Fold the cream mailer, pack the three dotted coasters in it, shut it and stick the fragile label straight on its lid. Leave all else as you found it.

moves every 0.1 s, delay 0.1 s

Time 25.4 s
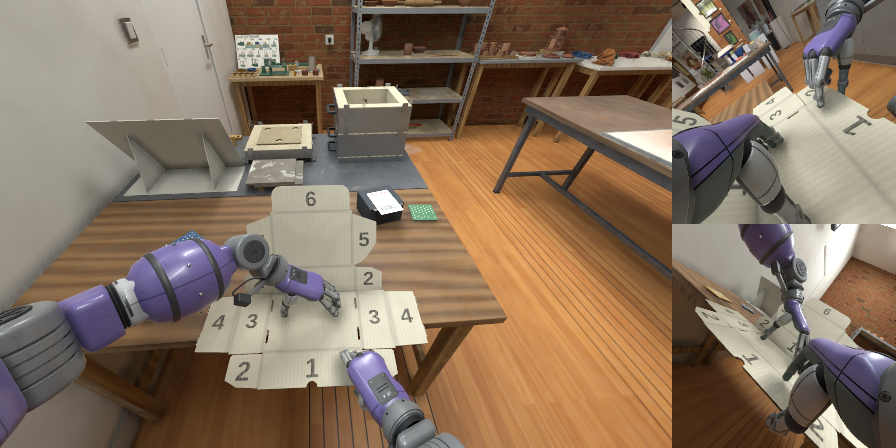C542 R512639299479589540459455579033t515514624i515580625m506543574r490541566e564599195 L489637329503600498400502495096t515512622i521394624m504393625r487393622e420568277 E496542

R500482508
R500476506e504502505 Lm501504502
R500476508t498506500e509503510
R500476512t498507500e511505516 Lt500500501
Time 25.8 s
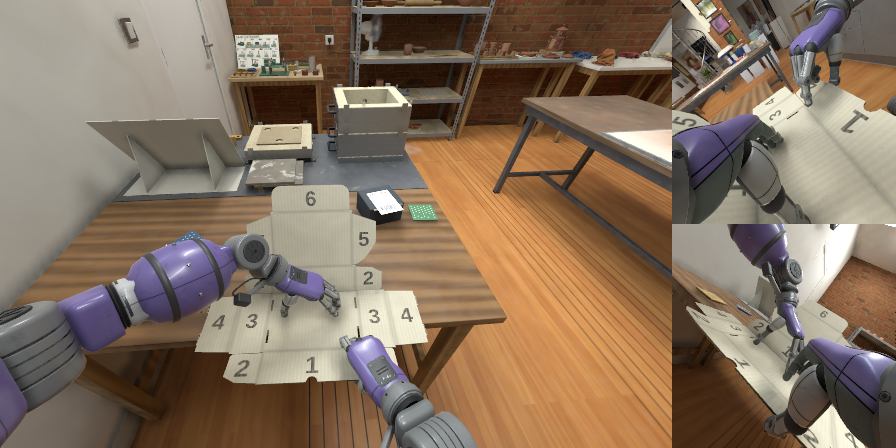C542 R511632302479589540459455579038t516509624i515580625m506543574r490541566e565600198 L489636329503600498400503495096t515512622i521394624m504393625r487393622e420568278 E496542

R499477515t498508500e511506521 Lm501505502
R499481518t498508500e511507526
R500484521t498508500e508507528
R500488524t498509499e503507528
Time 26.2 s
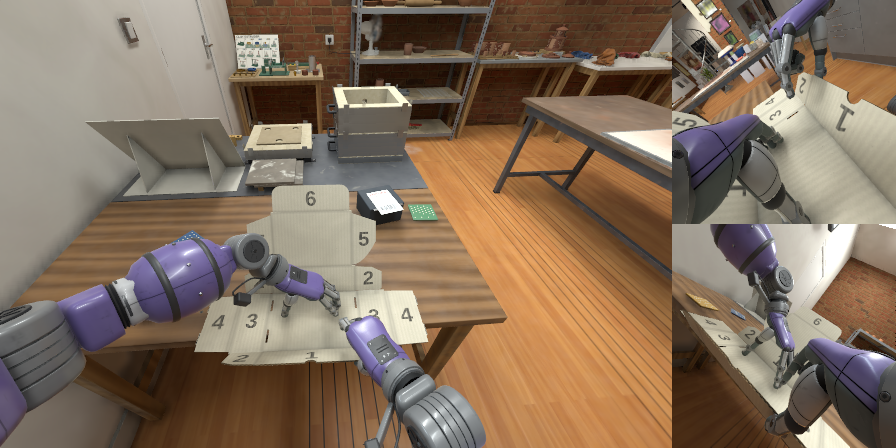C542 R511623308479589540459455579036t516510625i515580625m506543574r490541566e569603208 L489636329503600498400502495096t515512623i521394624m504393625r487393622e419568277 E496542

R499492526e500506527
R499497526t498510499e499505526
R499501526501500500500e499504524 Lt500501499m502505501
R499507525t498510499
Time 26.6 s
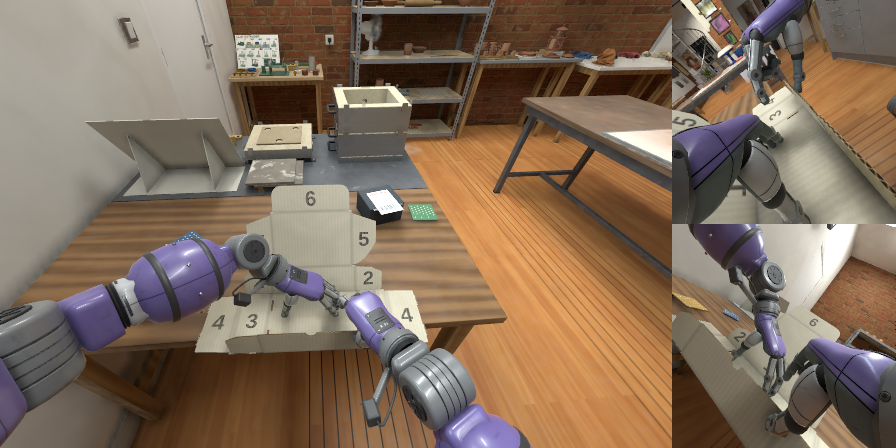C542 R511621318479589540459455579035t516512624i515580625m506543574r490541566e569605219 L489636329502600498400502495096t515512623i521394624m504393625r487393622e420568277 E496542

R499511523
R500509517 Lt500499500
R500505508t498507499
Rt497508499 Lt500500501
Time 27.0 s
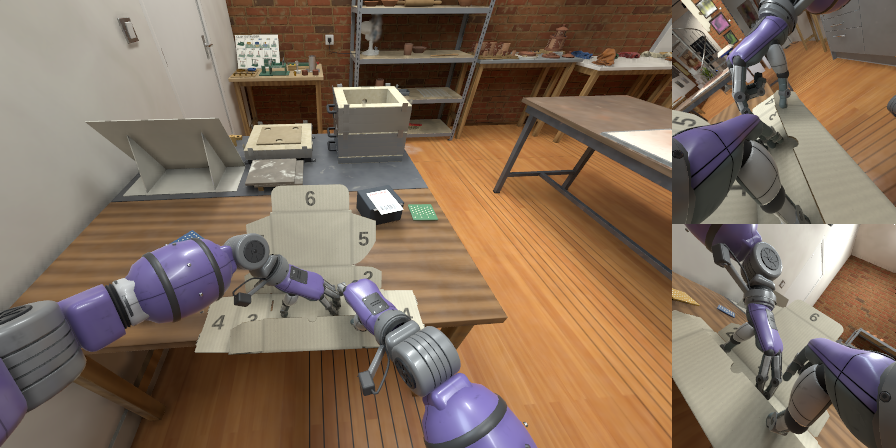C542 R510624325479589540460455579033t516513624i515580625m506543574r490541566e568606224 L489637329502600498400502495096t515512622i521394624m503393625r487393622e420568278 E496542

Lt500499501m502506502
Lt500500501
Rt496509500 Lm503506502
hold
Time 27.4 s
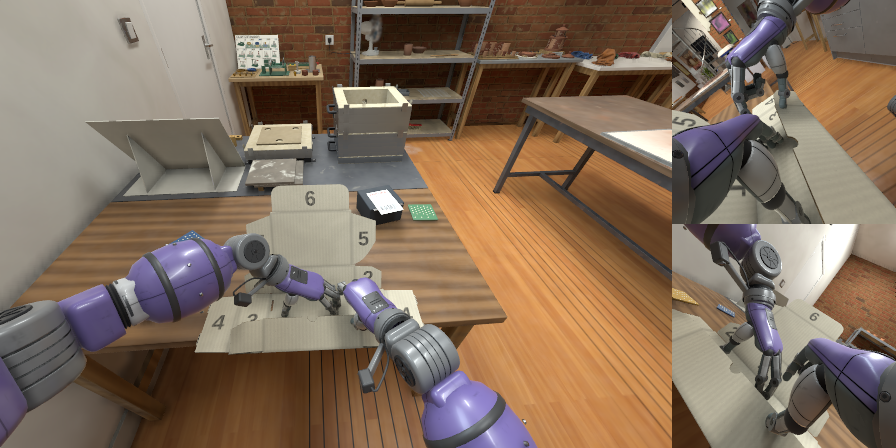C542 R510624325479589540460455580033t516513624i515580625m506543574r490541566e568606224 L489636329502600498400502495096t515512623i521394624m503393625r487393622e420568278 E496542

R500503502t496506500i500503500
R501498494t496500500i500507500 Lt500501499
R501493484t496499500
R501493477t497496500 Lm503506503
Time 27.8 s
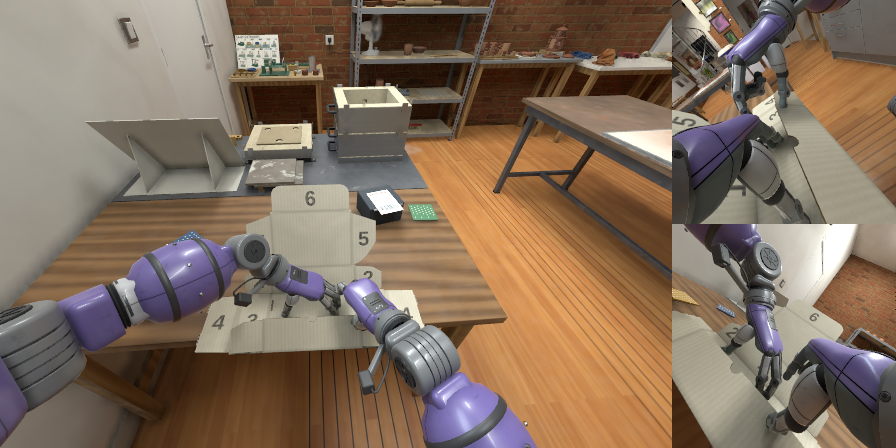C542 R511622323479589540460455579034t514515625i515585625m506543574r490541566e568605221 L489636329502600498400502495096t515512623i521394624m504393625r487393622e420568277 E496542

R501496475t498495500 Lt502501500
R501500474t499494500 Lt500500501
R503504474500500501500t500495500
R511506473498502504500t502496500 Lm502507502
